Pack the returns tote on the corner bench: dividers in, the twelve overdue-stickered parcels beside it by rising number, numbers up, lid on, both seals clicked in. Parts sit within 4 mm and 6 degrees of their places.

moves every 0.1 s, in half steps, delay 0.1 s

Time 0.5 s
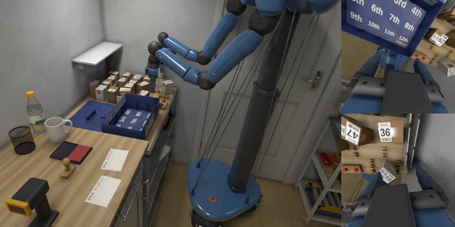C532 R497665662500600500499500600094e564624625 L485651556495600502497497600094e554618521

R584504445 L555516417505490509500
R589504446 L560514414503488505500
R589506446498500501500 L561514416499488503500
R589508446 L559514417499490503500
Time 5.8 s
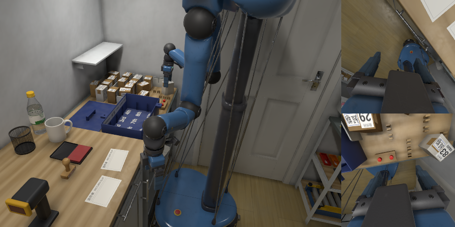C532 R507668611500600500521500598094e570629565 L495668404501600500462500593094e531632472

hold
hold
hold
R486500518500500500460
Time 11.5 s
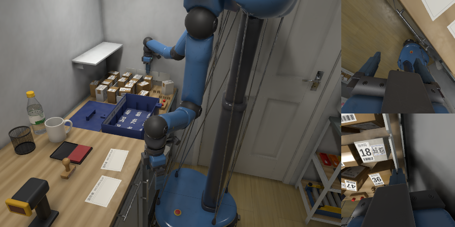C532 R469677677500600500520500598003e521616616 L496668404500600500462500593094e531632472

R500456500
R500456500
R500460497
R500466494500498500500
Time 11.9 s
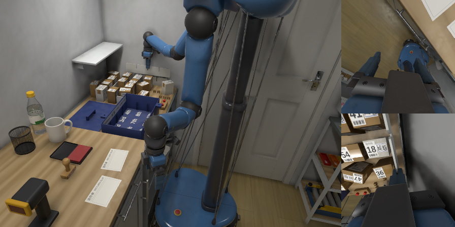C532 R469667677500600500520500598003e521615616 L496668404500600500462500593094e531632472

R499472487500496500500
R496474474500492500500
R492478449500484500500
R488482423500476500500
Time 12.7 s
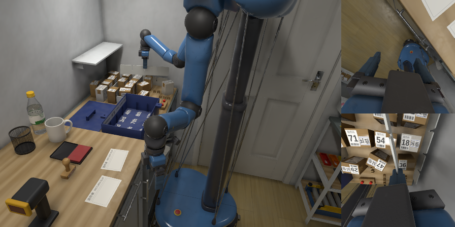C532 R465659650499600502490498600003e524623602 L496668404500600500462500593094e531632472

R482504380501462504500
R482504380501462504500
R482502380501460504500
R480500381500460503500
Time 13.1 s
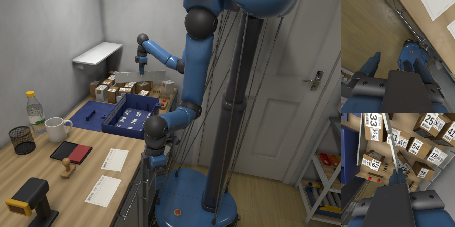C532 R461660624495600502462496592003e530628589 L496668404500600500462500593094e531632472

R482498380501462501500
R482496380503462503500
R479494380503460503500
R480494381503460503500
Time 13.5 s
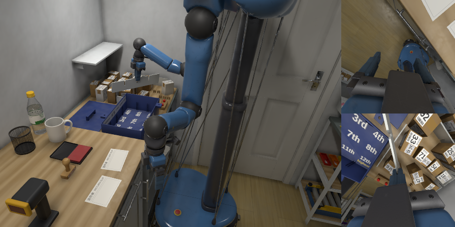C532 R457659597493600503436493577003e534629582 L496668404500600500462500593094e531632472

R482494380501460501500
R482496380503460500500
R480496378501460499500
R480496378499460499500
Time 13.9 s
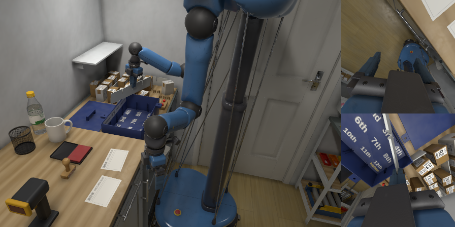C532 R453658571491600503416491554003e533629576 L496668404500600500462500593094e531632472

R480496381497464497500
R484498389499468496500
R490504410499474493500
R494510436498480491500
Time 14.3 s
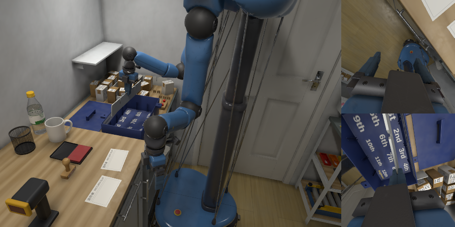C532 R450658546494600501405494530003e526627569 L496668404500600500462500593094e531632472

R497514460498488491500
R500514479499494493500
R501506492
R500502497
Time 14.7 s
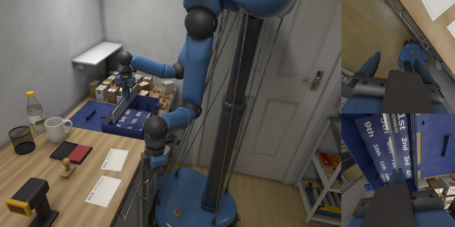C532 R450661538500600500402500522003e522625565 L496668404500600500462500593094e531632472

hold
hold
hold
R501492501494498500500
R504490502492498499500
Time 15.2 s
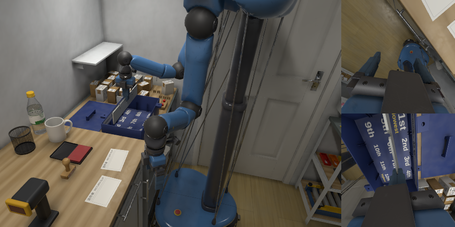C532 R450661538500600499402500522003e522625565 L496668404500600500462500593094e531632472

R504502502
R501516501
R501516504
R501512507
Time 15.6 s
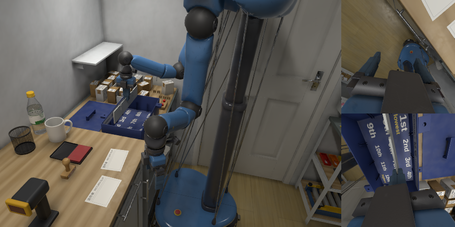C532 R450662539500600496402501521003e523625566 L496668404500600500462500593094e531632472

R500516506
R500524500501500501500
R501534499506500500500
R500540497507500499500
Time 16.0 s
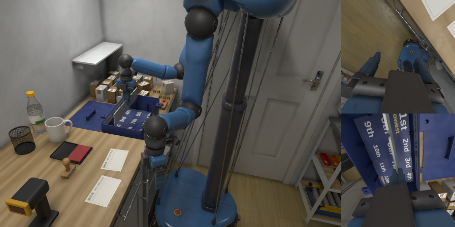C532 R450667539499600497402500521003e524626567 L496668404500600500462500593094e531632472

R500538497506500498500
R500530497
R499526499
R500522500
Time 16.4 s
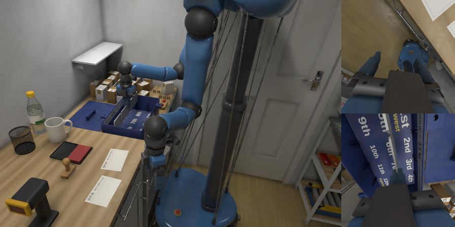C532 R450675538501600500402501521003e524626566 L496668404500600500462500593094e531632472

R501520499
R501518499
R500512500
hold
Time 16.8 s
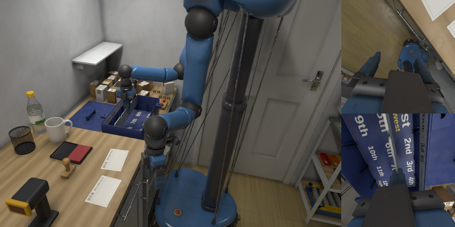C532 R450679538501600500402501521003e524626566 L496668404500600500462500593094e531632472

hold
hold
R500514500
R500528500
R501538501
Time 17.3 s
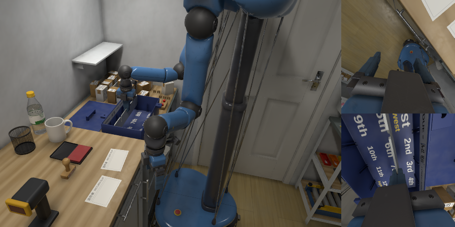C532 R450680538501600500402501521003e524626566 L496668404500600500462500593094e531632472

R501540501
R500534500
R501524499
R501514499
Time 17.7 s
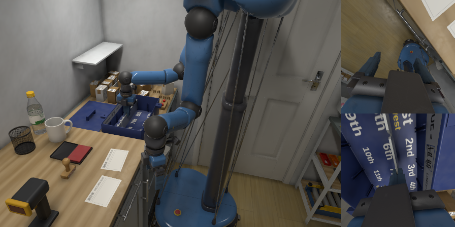C532 R450689538501600500402501521003e525626566 L496668404500600500462500593094e531632472

R500508500501500501510
R500504500500500500509
hold
hold
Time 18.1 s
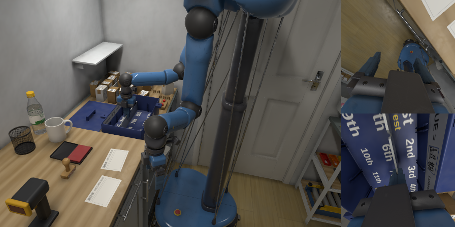C532 R450690538500600500402500521003e525626566 L496668404500600500462500593094e531632472

hold
hold
hold
hold
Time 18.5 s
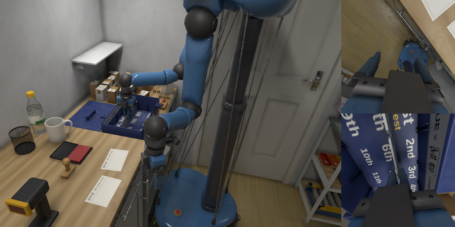C532 R450691538501600500402501521012e524626566 L496668404500600500462500593094e531632472

R500480500
R500460503501500501534
R504448510501504501500
R507444523501508501500
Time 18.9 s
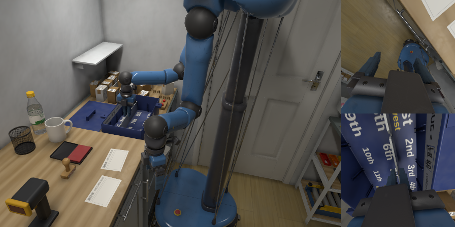C532 R450687539500600501402500521012e525626566 L496668404500600500462500593094e531632472

R514444552504518502500
R523450584505528503500
R529462605504534504500
R533474615505536506500
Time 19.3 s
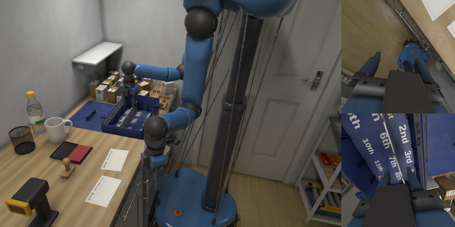C532 R453675549498600503406497534046e530628570 L496668404500600500462500593094e531632472

R535484618505538506500
R534492617507540507500
R533494618507540507500
R532496621505540509500
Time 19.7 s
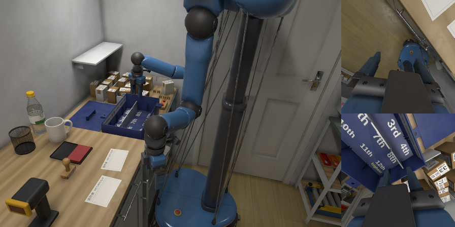C532 R460671575494600507420491559046e541631576 L496668404500600500462500593094e531632472

R534500620505538509500
R534502620505538509500
R532500621505540509500
R532500621505540512500
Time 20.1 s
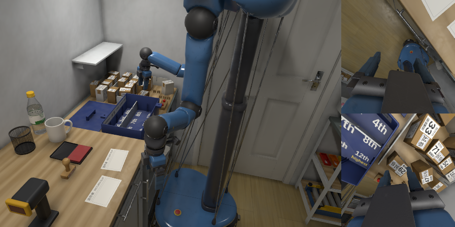C532 R468670600491599512441485579046e549631578 L496668404500600500462500593094e531632472

R534500620505538512500
R534500620505538512500
R532500621503544513500
R535502621503546516500
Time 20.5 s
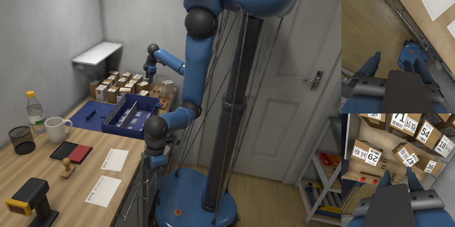C532 R476670630486597518472479593046e550631579 L496668404500600500462500593094e531632472

R535502621502548517500
R534506620502546517500
R534514617502538514500
R532522605501530513500
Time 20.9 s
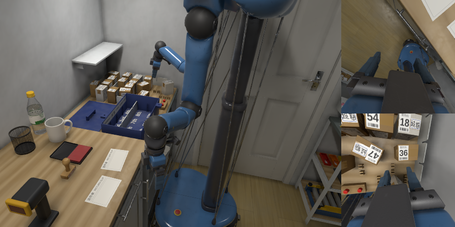C532 R483670652482596523504477597046e548631583 L496668404500600500462500593094e531632472

R523528584501520507500
R513530560501512504500
R506526537
R503522521
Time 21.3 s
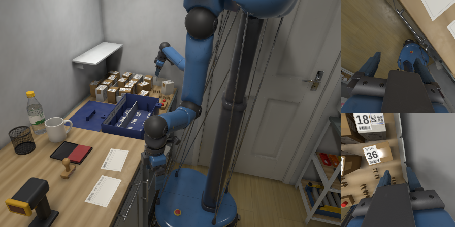C532 R488676671480594526521478595046e545630590 L496668404500600500462500593094e531632472

hold
hold
R500500500
hold
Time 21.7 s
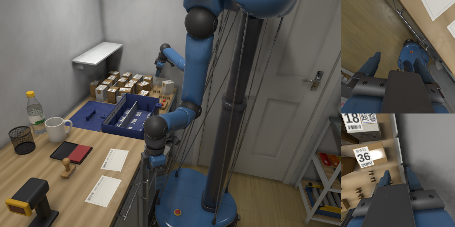C532 R488679673480594527521478595046e544630591 L496668404500600500462500593094e531632472

hold
hold
R497514503
R494530508
R492536509
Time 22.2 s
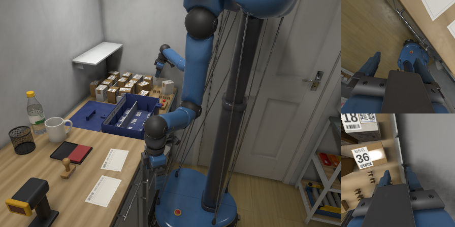C532 R488681674480594527521478595046e544630592 L496668404500600500462500593094e531632472

R492536509
R492530509
R495522507
R497518505
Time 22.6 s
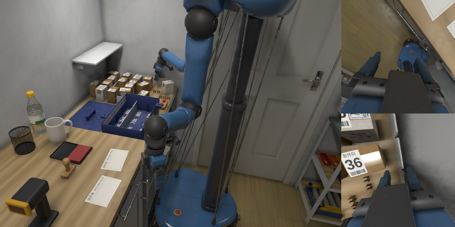C532 R486688676480594527521478595046e543629594 L496668404500600500462500593094e531632472

R498514504501500501460
R499508501500500500460
R499504501500500500460
R499502501500500500460
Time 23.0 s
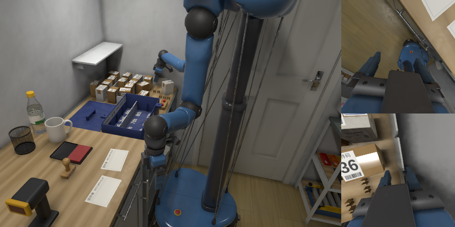C532 R485691677480594527521478595036e542629595 L496668404500600500462500593094e531632472

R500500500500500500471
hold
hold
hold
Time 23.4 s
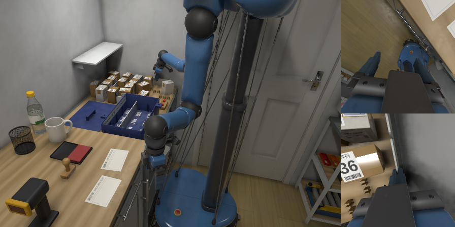C532 R485691677479594527521478595004e542629595 L496668404500600500462500593094e531632472

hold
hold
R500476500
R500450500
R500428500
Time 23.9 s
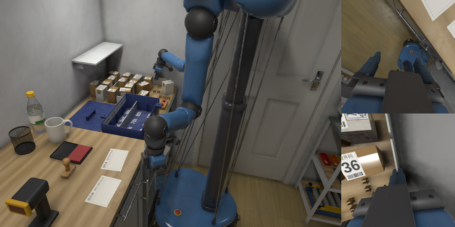C532 R485686677479594527521477595003e542629594 L496668404500600500462500593094e531632472

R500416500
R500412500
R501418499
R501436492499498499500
